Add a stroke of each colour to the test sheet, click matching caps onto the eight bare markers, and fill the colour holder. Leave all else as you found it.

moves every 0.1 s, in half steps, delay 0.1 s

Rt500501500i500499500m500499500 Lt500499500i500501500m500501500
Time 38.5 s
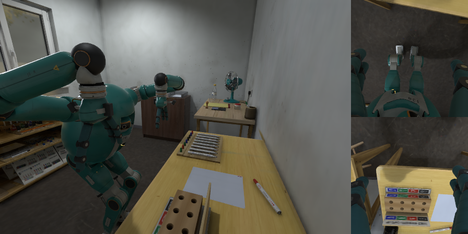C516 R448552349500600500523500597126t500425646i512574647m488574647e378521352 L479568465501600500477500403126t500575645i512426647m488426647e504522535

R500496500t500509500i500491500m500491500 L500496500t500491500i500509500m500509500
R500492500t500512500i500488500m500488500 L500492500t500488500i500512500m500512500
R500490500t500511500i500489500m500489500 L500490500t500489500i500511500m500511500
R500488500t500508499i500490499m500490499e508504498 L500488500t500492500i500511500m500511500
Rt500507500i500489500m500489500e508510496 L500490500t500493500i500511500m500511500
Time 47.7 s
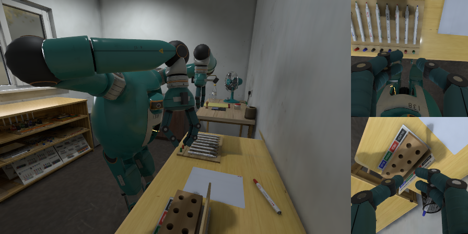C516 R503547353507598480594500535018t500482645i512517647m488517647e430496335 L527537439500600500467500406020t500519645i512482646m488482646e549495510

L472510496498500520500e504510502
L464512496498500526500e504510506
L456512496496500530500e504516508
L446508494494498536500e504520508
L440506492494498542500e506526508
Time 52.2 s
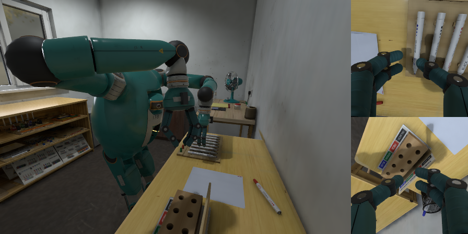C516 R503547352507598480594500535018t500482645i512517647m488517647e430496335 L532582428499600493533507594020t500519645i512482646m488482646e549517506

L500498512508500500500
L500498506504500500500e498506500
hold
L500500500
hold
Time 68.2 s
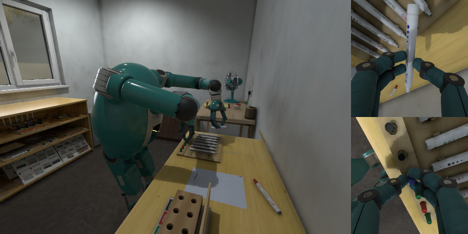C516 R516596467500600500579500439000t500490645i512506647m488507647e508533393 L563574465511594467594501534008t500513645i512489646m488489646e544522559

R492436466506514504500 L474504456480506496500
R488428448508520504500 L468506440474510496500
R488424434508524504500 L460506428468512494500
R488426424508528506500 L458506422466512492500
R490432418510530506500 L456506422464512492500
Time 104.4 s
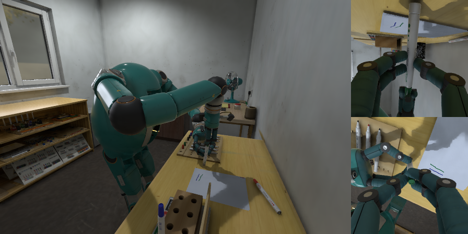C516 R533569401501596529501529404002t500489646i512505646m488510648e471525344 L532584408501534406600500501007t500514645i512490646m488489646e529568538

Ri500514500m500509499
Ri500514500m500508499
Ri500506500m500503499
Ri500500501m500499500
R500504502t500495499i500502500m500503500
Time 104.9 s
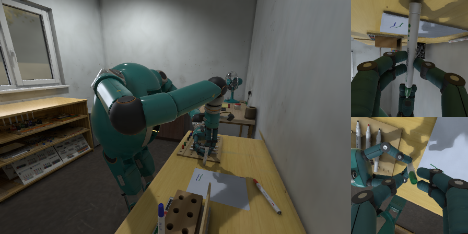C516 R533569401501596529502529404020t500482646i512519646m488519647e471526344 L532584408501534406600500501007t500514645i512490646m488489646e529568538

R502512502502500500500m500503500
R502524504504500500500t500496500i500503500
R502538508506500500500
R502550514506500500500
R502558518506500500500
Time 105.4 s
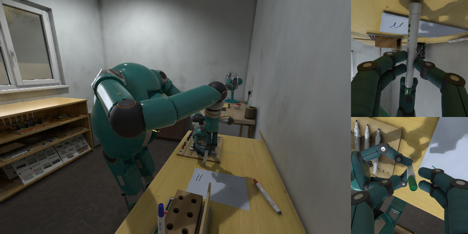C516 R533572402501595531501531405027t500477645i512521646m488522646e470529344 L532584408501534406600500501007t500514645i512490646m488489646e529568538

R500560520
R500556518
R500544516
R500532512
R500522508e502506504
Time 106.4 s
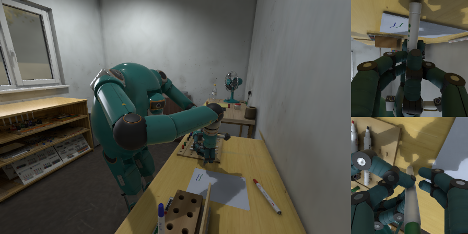C516 R534591408502594534502534406028t500477646i512522647m488522646e471538347 L532584408501534406600500502007t500514645i512490646m488490646e529568538

R496524506 Lt500477489i500521490
R496518504
R496504500
R496488494
R498466488
R500446482
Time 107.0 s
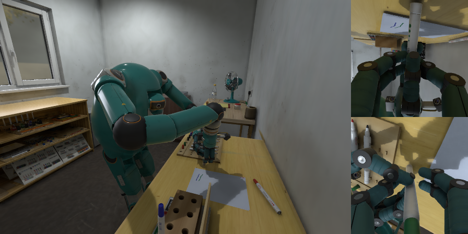C516 R533589407501594534501534406028t500477646i512522647m488522646e470537347 L532584408501534406600500501008t500514645i512490646m488490646e529568538

R500444482
R498454484
R500466490t500505500i500495500m500495500
R500478494
R500488498
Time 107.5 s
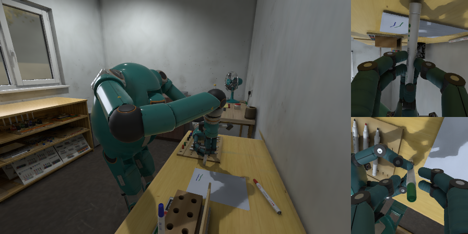C516 R533577403501594534502534406024t500479646i512520647m488520646e470531344 L532584408501534406600500501008t500514645i512490646m488490646e529568538

R500494498t500504499i500497499
Rt500501500i500499500
hold
Rt500504500i500496500m500496500
Rt500505500i500495500
Rt500505500i500495500m500495500
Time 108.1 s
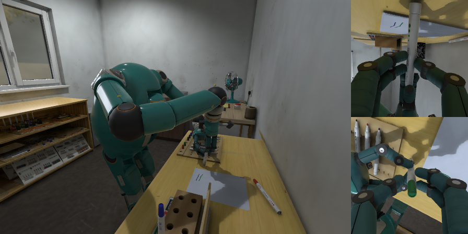C516 R533576403501594534501534406016t500483645i512516647m488517646e470530344 L532584408501534406600500501008t500514645i512490646m488490646e529568538

Rt500505500i500495500m500495500
Rt500505500i500495500m500495500
Rt500501500i500495500m500500499
Rt500501500i500499500m500499500
Rt500504498i500498499m500496499
Rt500505498m500495499
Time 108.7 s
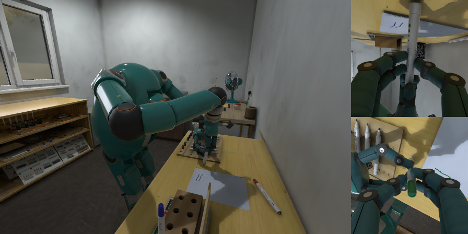C516 R533576403501594534501534406005t500489646i512510647m488512647e470530344 L532584408501534406600500501008t500514645i512490646m488490646e529568538

hold
Ri500498499
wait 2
L500500502t500487495i500511495m500510496
Rt500505498i500497499 Lt500499500i500501500m500501500
L500500502t500501500i500499500m500499500
L500498504t500502500i500497500m500497500
R500498496 L500496510t500503499i500496499m500496499
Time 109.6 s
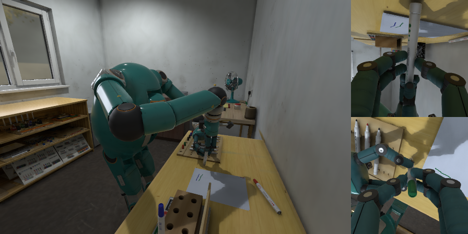C516 R533576403501594534501534406004t500489646i512510647m488512647e470530344 L532584408501534406600500501011t500516646i512489647m488489647e529568539

R500496488 L500496514t500503499
R496490478498502500500 L500494522504496504500t500502500i500495500m500496500
R488484468494504502500m500495498 L498488528510490508500m500497501
R478474454490508502500 L498486530516484512500m500497501
R468466444486510502500 L500488530520480514500
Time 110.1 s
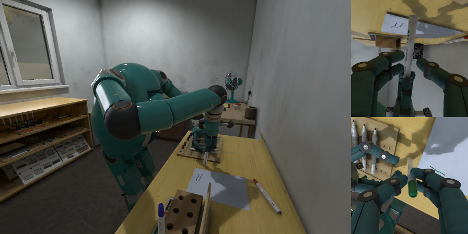C516 R532574399501595532500532405004t500489645i512509647m488512647e467528343 L532583413503537407600503505019t500520645i512484646m488484646e528568542

R456462434480514504500t500505498 L502488530522476516500
R446460428476516506500 L504486528524476516500
R440458426472518506500 L502486528524476518500
R438458424472518506500 L502486528524476518500i500499500
R440464418476516506500 L502488528526474518500
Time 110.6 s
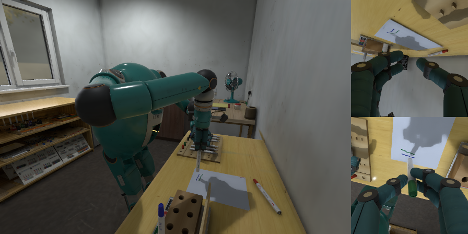C516 R520564381501599514486514402004t500489645i512509647m488512647e455516336 L533580421515556419595514527020t500520645i512483646m488482647e527569541

R444472414482514504500 L502488526526476518500
R450482410486510504500 L502488526524476518500
R456490404490506502500 L502490528524476518500e514488464
R460498400 L504496528526476516500
R462500400498500502500 L504500526526476516500
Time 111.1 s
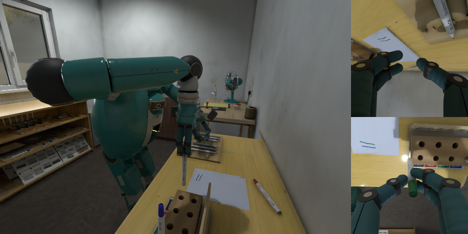C516 R505557357498600498475498403004t500489645i512509647m488512647e436504333 L534577429520576438584520551021t500520645i512482646m488482647e532566533

R466502406 L502506524526476518500
R472506416 L502512526524474518500
R478506432 L504512526524474518500e520472480
R482504448 L504512526524476518500e532452488
R488502466 L506512526526476518500e536444492
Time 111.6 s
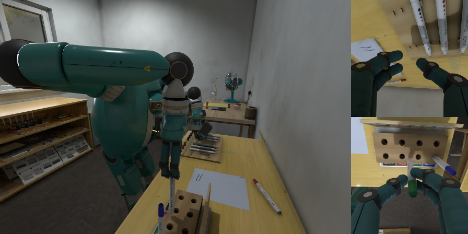C516 R497558335498600497475497403004t500489645i512509647m488512647e423497335 L534579436519589459568519571021t500520645i512482646m488482647e535562525

R494502480 L504514526526476518500e532446492
R498502492 L504512526524476518500e530446494
L504512526524476518500e528448494
L504512526524478518500e522456494
L504510522520480516500e516464494
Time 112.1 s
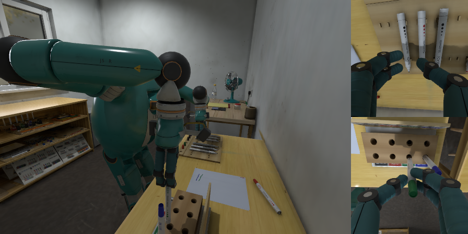C516 R495558328498600497475496403004t500489645i512509647m488512647e422496335 L535583445508599486545508589021t500520645i512482646m488482647e544547524

L502508516516484512500e510472496
L502506512510490508500e506480496
L502502506506494504500e504490498
hold
L498500500500500500500
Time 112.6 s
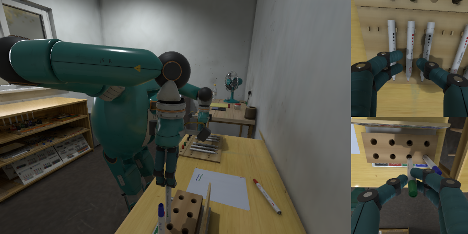C516 R495558328498600497475496403004t500489645i512509647m488512647e422496335 L536585449500600500533500594021t500520645i512482646m488482647e546541523

hold
L500502500
L504508498e502494502
R502502500 L510514496e504488502
R504506500 L516524496e504486502
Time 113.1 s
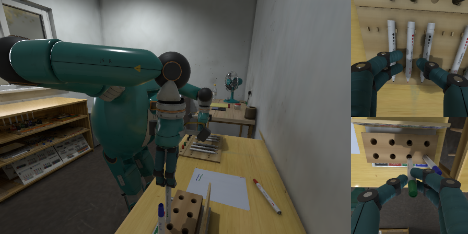C516 R495558328498600497475496403004t500489645i512509647m488512647e422496335 L536585449500600500533500594021t500520645i512482646m488482647e547540523

R506508500 L518534494500502500500e502498502
R504512498 L518538494
R504514498 L514540494
R502514498 L508534496498500498500
R500514500 L504526498
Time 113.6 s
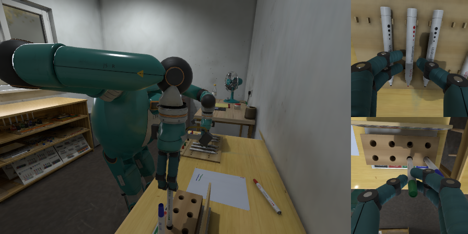C516 R496561328498600497475496403004t500489645i512509647m488512647e423497335 L540594447500600500534500594021t500520645i512482646m488482647e547541522

R500510500 L500518500
R500506500 L500512500
R500504500
hold
hold
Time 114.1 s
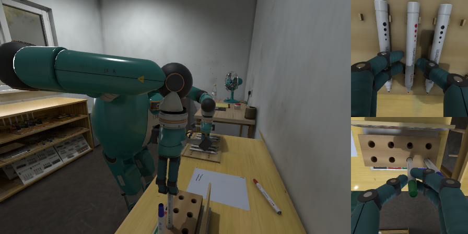C516 R496563328498600497475496403004t500489645i512509647m488512647e423498335 L541598447500600499534500594020t500519645i512482646m488482647e546543523

Li500500501
Lt500496500i500503501m500504500
R502504500 Lt500495500i500504500m500505500
R500508500 Li500505500
R500516500 Lt500495500i500506500m500505500
R500522500500500498500 Lt500501500i500505500m500505500
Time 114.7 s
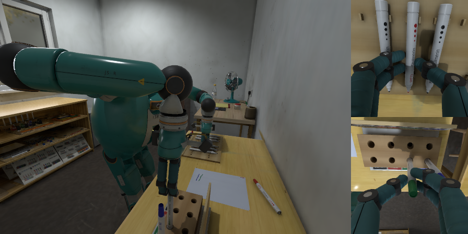C516 R496565328498600497475496403004t500489645i512509647m488512647e423498335 L541598447500600499534500594013t500516646i512486647m488486647e546543523

R500526500 Lt500501500i500505500m500501500
R500524498 Lt500490496i500507497m500507497
R500518500 L500504502t500479491i500513494m500513494
R500512500t500504499m500496499 Lt500472485i500518491m500519491
R500508500t500501500i500499500m500499500 Lt500474486
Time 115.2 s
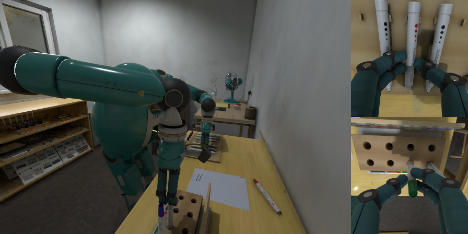C516 R496570328498600497475497403004t500489645i512509647m488512647e423500334 L541598447501600499534501594008t500514645i512489646m488489646e546543523

R500506498t500499500i500501500m500501500 Li500519491m500519491
Rt500498500i500502500m500502500
R500498498t500497500i500504500m500503500
R500492496t500496500i500505500m500504500
R498486496t500494500i500507500m500506500
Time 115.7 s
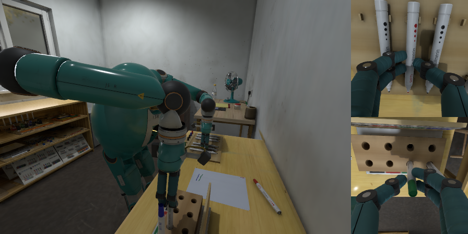C516 R496571328498600497475497403010t500487646i512512647m488514647e423500334 L541598447501600499534501594008t500513645i512489646m488489646e546543523

R498482498i500505500m500503500 L500494500
R500478498 L500484500
R500468500i500501500 L500468498500500502500
R500458500 L498458494498498504500
R500454500 L496454482494494510500
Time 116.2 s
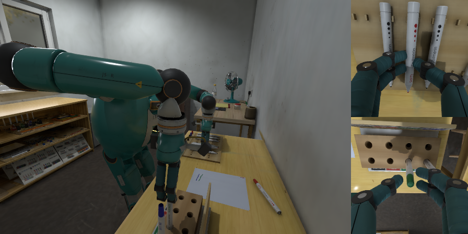C516 R496565327499600497475497403020t500481646i512518647m488518647e423498335 L541594447500600499533501594007t500513645i512489646m488489646e546541523

R500456500 L492458470488490518500
R500464498 L486462458484488524500
R500476500 L484466452482486528500
R500490500 L484470450480484528500
R500498500 L484476448480484528500
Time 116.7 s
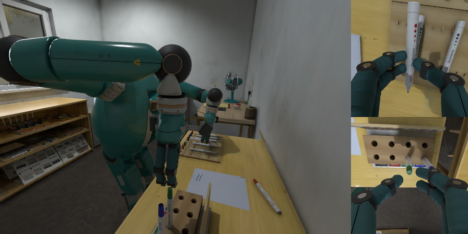C516 R496555327499600497475497403020t500481646i512518647m488518647e422496335 L538584438483598488524516596007t500513645i512489646m488489646e547540520

L482484446480484530500
L480494444480484530500
L478500442480484528500
L478504442480482528500
L478504442480482530500
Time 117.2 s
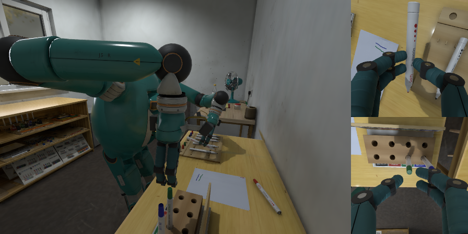C516 R496555327499600497475497403020t500481646i512518647m488518647e422496335 L531580421460584465500539592007t500513645i512489646m488489646e543547515

L480506442480484530500
L480506442480484528500
L478510442480484528500
L478516444480484528500
L480524450480484528500
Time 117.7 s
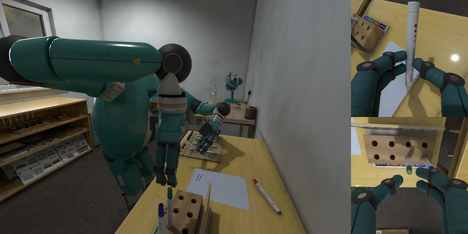C516 R496555327499600497475497403020t500481646i512518647m488518647e422496335 L525581405446563444474550582007t500513645i512489646m488489646e536558509

L484532460484486524500
L488536468488488518500
L492530480492492510500
L494522492
hold
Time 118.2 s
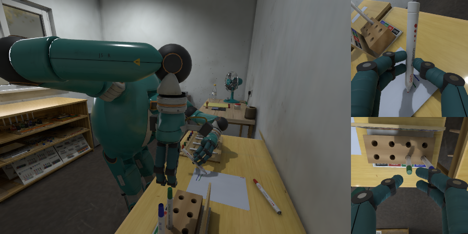C516 R496555327499600497475497403020t500481646i512518647m488518647e422496335 L522588396442546433457553573007t500513645i512489646m488489646e527567505

L500504500498500500500
hold
hold
hold
L500502502
L500504502
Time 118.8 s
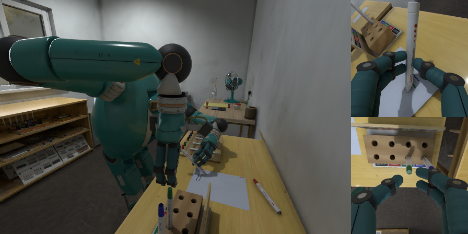C516 R496555327499600497475497403020t500481646i512518647m488518647e422496335 L521589396443546432457554572007t500513645i512489646m488489646e526568505

L500506500
L500506500
L500506500
L500506500
L500506500t500476488i500520490m500520490
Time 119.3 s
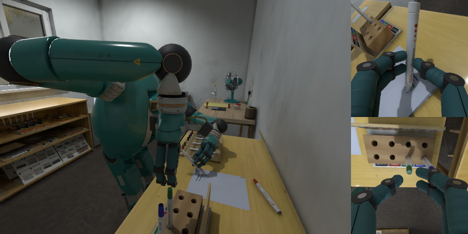C516 R496555327499600497475497403020t500481646i512518647m488518647e422496335 L521590396442545432457554572007t500513645i512489646m488489646e526569505

L500500500
hold
hold
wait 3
L498500492
L496498486
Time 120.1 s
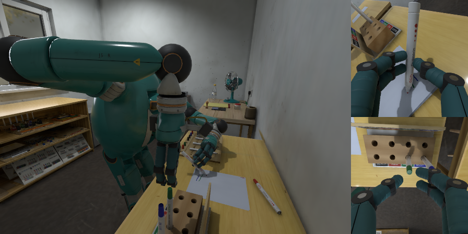C516 R496555327499600497475497403020t500481646i512518647m488518647e422496335 L521591396443546432457554572007t500513645i512489646m488489646e525569505

L492498478
L492500476
L490500474
L492500474
L492500474
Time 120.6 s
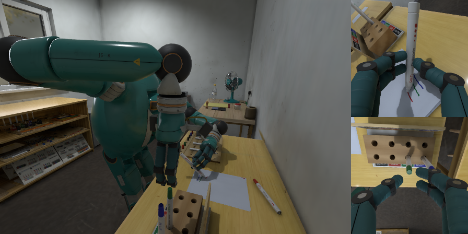C516 R496555327499600497475497403020t500481646i512518647m488518647e422496335 L520590391442546432457554573007t500513645i512489646m488489646e525567500

L492500476
L492500478
L494498482
L498494490
L500486496
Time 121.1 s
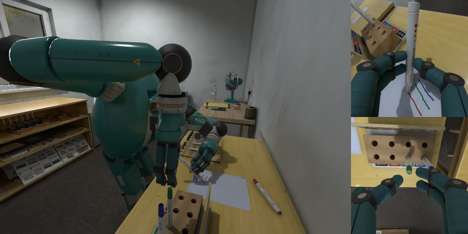C516 R496555327499600497475497403020t500481646i512518647m488518647e422496335 L518590385442546432457554573007t500513645i512489646m488489646e523566495

L500480500
L500478500
L500486500
L500494500
hold
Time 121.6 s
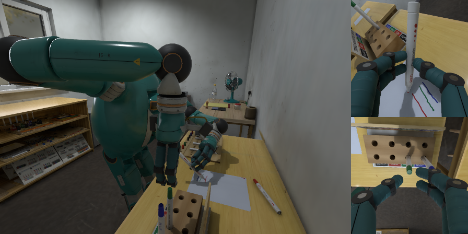C516 R496555327499600497475497403020t500481646i512518647m488518647e422496335 L517586384443546432457554572007t500513645i512489646m488489646e524564495

hold
L500490500
L502480502
L506470508500504494500
R500500502 L512466516502508488500
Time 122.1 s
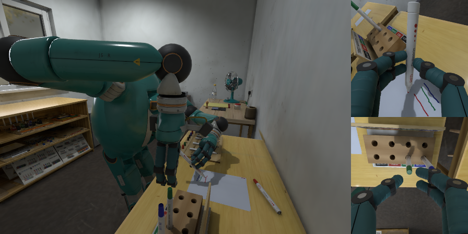C516 R496555327499600497475497403020t500481646i512518647m488518647e422496335 L518583385442546432458554573007t500513645i512489646m488489646e525564495

R500500512500496500500 L518468526500514482500
R500500528500492500500 L522474536500520476500
R500500550500488500500 L526480542500522470500
R502500570500482500500t500501500i500499500m500499500 L528480544502524468500
R502500590500476500500 L528484546502524470500
